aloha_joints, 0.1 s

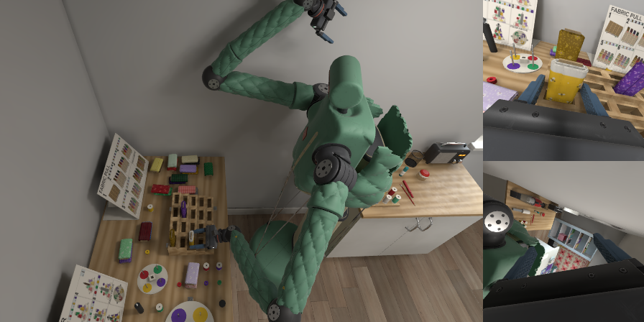R joints 94 -4 3 133 11 76 54, 114 -288 966, -82 -23 -52, -30 -60 74, 110. L joints 32 61 -84 118 -42 -71 112, 636 336 98, 96 14 -25, 15 -99 0, 70. Torso joints 902. Base. Camera 485 950 1462, -3 -65 -76, -99 -7 10
[0.563, 1.069, -1.472, 2.058, -0.726, -1.234, 1.949, 0.63, 1.639, -0.077, 0.052, 2.314, 0.189, 1.318, 0.939, 1.00, 0.902, 0.000, 0.000, 0.000]

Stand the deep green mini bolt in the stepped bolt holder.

[0.575, 1.081, -1.486, 2.079, -0.721, -1.246, 1.947, 0.63, 1.641, -0.077, 0.052, 2.315, 0.189, 1.317, 0.939, 1.00, 0.902, 0.000, 0.000, 0.000]
